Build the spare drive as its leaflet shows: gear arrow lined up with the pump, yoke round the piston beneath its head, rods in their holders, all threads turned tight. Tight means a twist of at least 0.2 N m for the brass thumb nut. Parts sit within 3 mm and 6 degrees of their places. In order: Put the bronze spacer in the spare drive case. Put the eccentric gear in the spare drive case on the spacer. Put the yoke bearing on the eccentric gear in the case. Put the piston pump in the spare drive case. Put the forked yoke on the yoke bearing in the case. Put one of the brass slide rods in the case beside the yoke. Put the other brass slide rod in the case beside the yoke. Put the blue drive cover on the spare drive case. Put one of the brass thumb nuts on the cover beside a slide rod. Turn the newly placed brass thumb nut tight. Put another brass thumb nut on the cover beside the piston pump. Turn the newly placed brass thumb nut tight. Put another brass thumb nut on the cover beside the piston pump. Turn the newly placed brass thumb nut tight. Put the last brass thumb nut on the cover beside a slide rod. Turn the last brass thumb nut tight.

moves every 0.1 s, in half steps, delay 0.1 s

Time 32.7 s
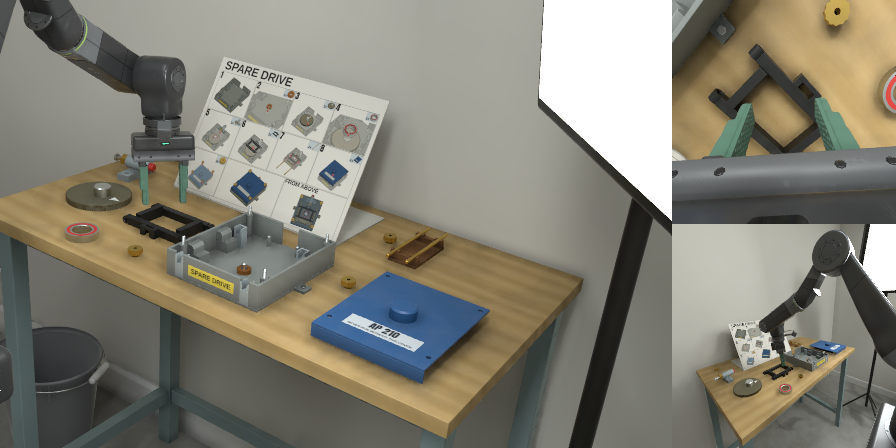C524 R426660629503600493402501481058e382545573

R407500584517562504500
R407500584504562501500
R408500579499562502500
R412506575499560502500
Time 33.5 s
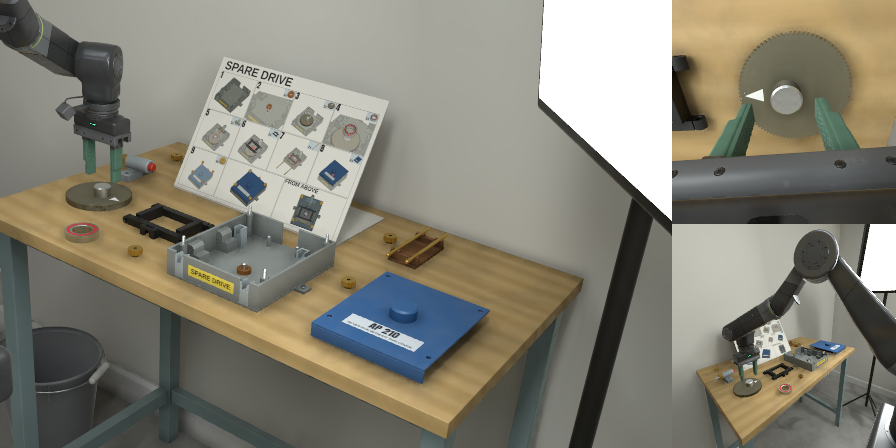C524 R394665658500600500416500553058e367553586

R498508499
hold
hold
R503512497499500502500
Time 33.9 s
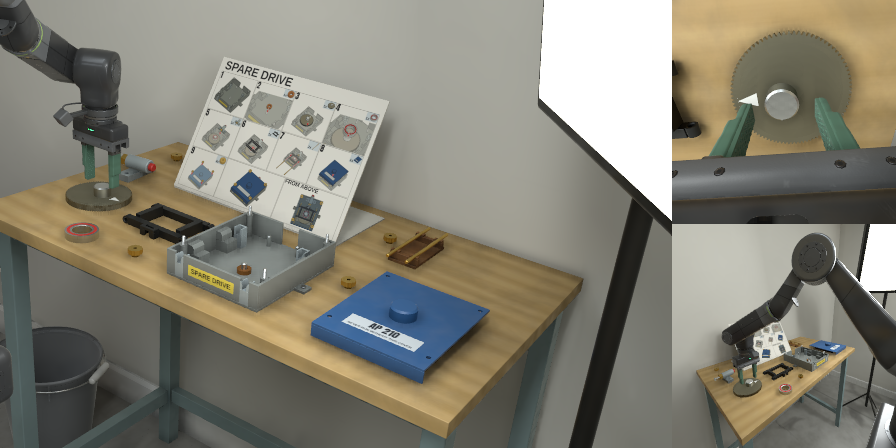C524 R394666658500600501416500554058e367553587

R502524494
R502526494
R501520496
R501510498
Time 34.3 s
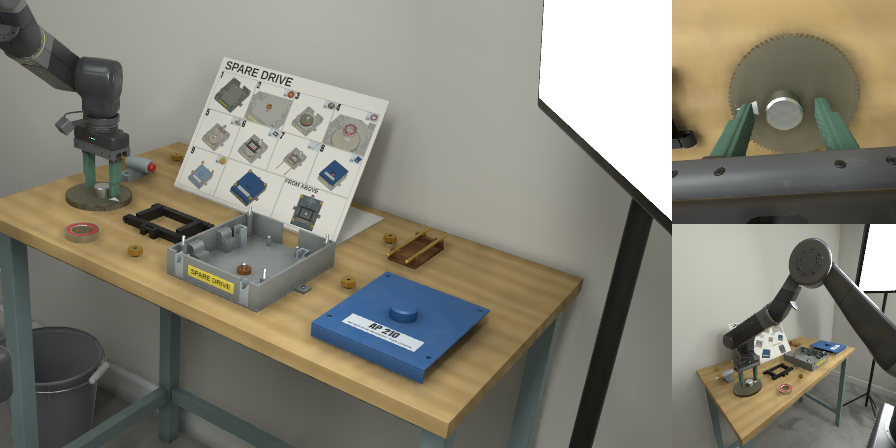C524 R394671657500600500416500554058e368556589

hold
R500498497
R500498497500502500460
R500498497500502500460
R500498497500500500460
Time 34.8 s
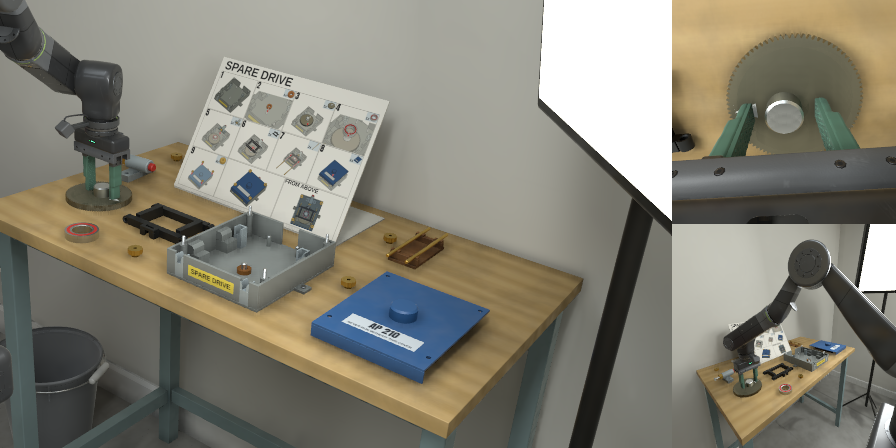C524 R394672657500600500416500555058e368556589

hold
R501498498502500501461
hold
hold
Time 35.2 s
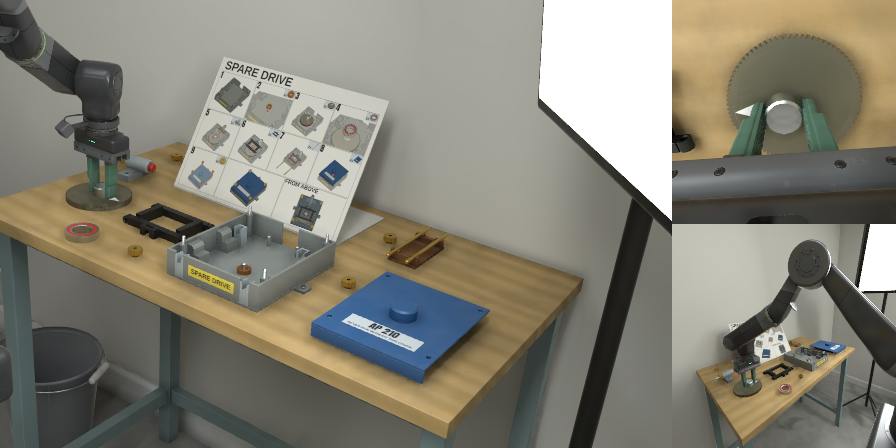C524 R394672657500600500416500555035e368556589

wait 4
R501476498
R504450495500498500500
R513416487501492498500
R527396473503484500500
R555410452502470501500
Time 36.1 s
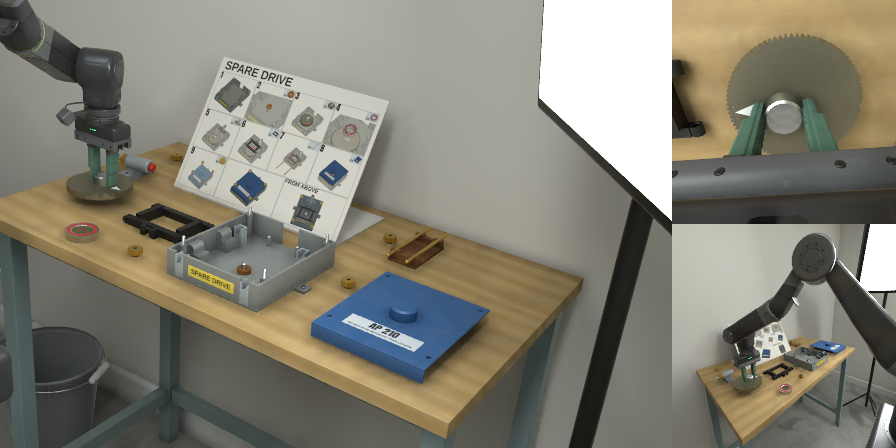C524 R396660656500600500414500551035e368549582

R579440433500458500500
R591468422500450500500
R594480419500448500500
R594490419500448500500
